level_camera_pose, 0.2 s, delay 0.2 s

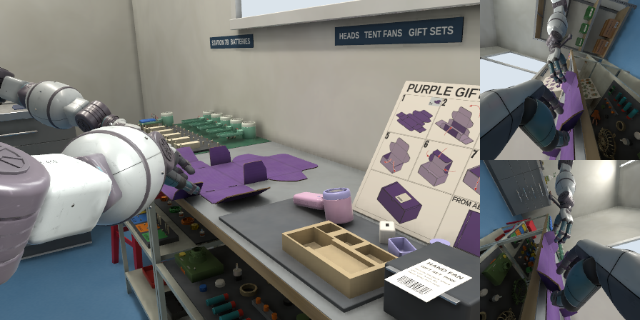R -143 321 1021, 50 66 56, -42 -37 83, 40, tips 21 28 153, 30 88 154, 6 88 155. L -255 320 1242, 74 67 8, -43 37 82, 41, tips 22 -27 153, 30 -88 154, 6 -88 154. Base. Camera 368, -1 26 97, 100 6 0
R464580505550566556458463583040t500500500i500500500m500500500 L436580560574567508457537582041t500500500i500500500m500500500 B500500500

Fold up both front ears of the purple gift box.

R460577513543570557458460581039 L441577552572570503458540581040m500501500
